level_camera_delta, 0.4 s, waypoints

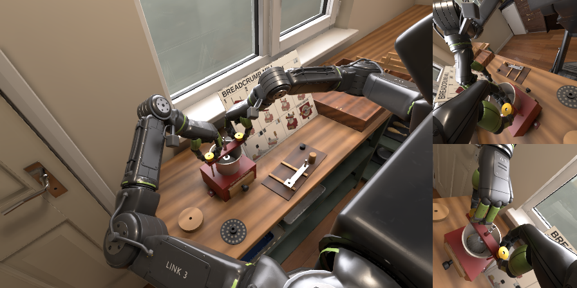R 7 503 557, 0 100 -1, -88 0 47, 21, tips 14 29 124, 23 65 125, 6 65 124, -10 43 56, -22 41 51. L -90 502 480, 0 100 0, -95 0 -32, 21, tips 15 -28 124, 24 -64 125, 6 -63 125, -10 -42 56, -22 -41 51. Base. Camera 682, -9 69 72, 99 13 0

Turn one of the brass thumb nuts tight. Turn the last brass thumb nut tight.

R500499500501545500485t504513496i499496499m500495498r500500500l501499501 L500499501500550500485t499488497i499507498m500505498r499499499l501501501 B500500500
